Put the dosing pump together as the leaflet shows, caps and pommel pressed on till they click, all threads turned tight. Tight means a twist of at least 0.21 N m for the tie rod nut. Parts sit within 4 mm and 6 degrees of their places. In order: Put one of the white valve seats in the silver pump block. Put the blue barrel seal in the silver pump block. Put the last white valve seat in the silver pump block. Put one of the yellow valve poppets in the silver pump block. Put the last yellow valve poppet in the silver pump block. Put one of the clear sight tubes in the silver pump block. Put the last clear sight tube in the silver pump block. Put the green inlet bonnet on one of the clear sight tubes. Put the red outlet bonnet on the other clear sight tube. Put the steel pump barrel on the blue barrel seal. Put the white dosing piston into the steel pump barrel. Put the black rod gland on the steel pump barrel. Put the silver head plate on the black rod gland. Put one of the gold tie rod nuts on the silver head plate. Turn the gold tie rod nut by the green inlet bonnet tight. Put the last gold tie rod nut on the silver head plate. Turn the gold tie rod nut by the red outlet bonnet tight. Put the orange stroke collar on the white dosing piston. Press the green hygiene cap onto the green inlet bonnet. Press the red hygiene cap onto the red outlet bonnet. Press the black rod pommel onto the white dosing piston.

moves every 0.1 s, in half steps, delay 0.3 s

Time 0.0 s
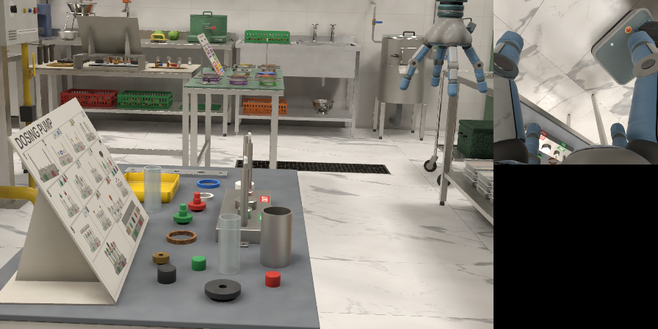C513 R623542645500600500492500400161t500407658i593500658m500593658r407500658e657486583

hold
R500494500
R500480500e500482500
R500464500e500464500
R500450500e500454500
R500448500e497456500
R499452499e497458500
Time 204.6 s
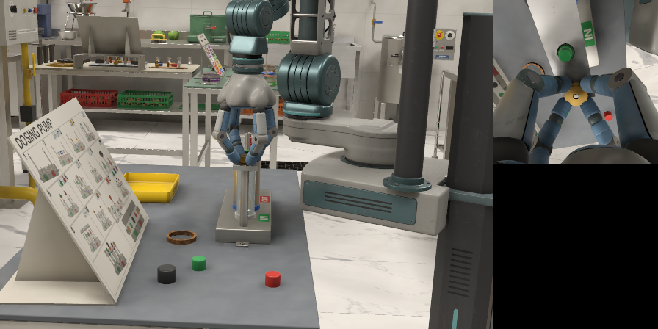C513 R503569564499600500528500404024t500479657i522500657m500522657r479500656e539471618

R499498499499612501500
R499498499499612501500
R499498499500614500500
R499498499499614499500
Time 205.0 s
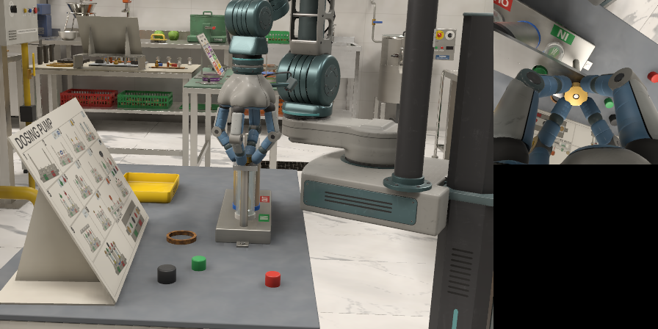C513 R503569564500600500448500415024t500479657i522500657m500522657r479500656e539471618

R499498499499612501500
R499498499499602501500
R499498499500584500500
R499498499500566500500
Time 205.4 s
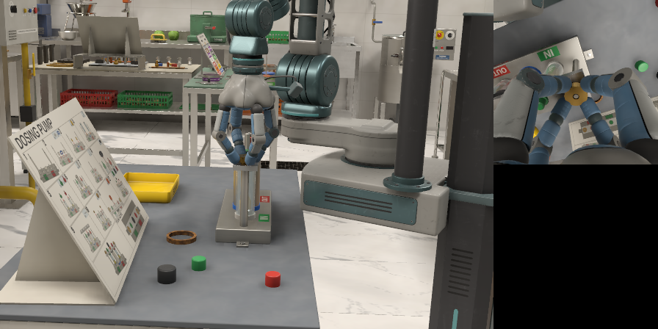C513 R503569564500600500402500482024t500479657i522500657m500522657r479500656e539471618

R500498500499554501500
R499498501499550501500
R499498501500548500500
R499498499500546500500
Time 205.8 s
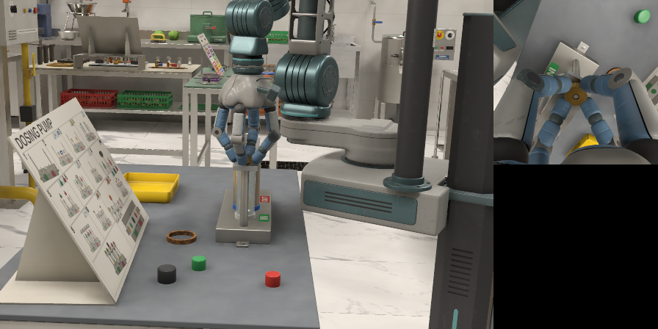C513 R503569564500600500408500539024t500479657i521500657m500522657r478500656e539471617

R500498500500546500500e494498505
R500496500500548500500
R500498500499548501500
R500498500500536500500
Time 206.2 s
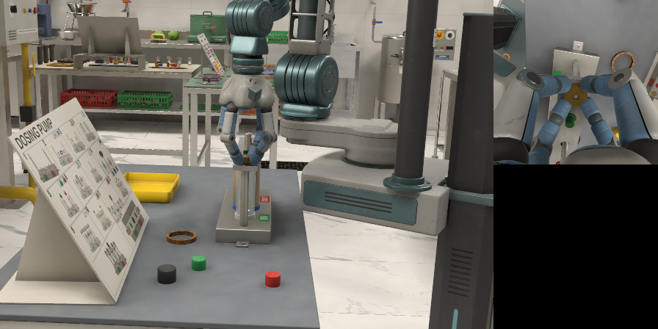C513 R503569564500600500424500565024t500479657i521500657m500522657r478500656e539471617

R500498500500518500500
hold
hold
R500498500500516500500t500513494i483500492m500480490r518500491
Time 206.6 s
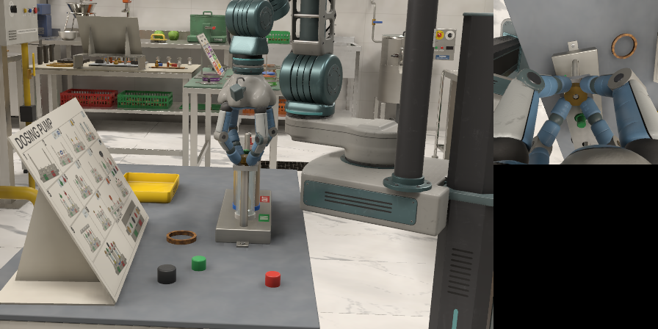C513 R503569564500600500450500586023t500479657i521500656m500522657r478500657e539471618

R500498500500530500500i482500491m500479489r519500490
R500498500500536500500t500514493
R500498500499536501500
R500498500499524501500
